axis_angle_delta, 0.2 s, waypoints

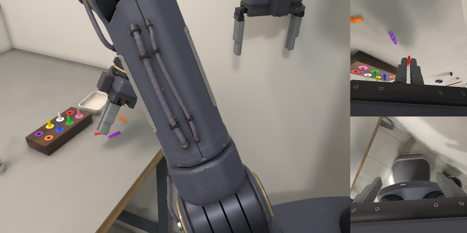R 377 5 199, 0 0 -100, 0 -100 0, 110. L 366 363 50, -24 49 -84, -97 -18 17, 6. Camera -231 340 474, 80 -18 -57, -22 -97 0

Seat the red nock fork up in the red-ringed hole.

right position: 0.0 0.0 0.0; rotation: 0.68 -0.74 0.01 0.1
left position: 2.4 1.4 1.7; rotation: -0.09 0.56 -0.82 39.1; gripper: 0.0
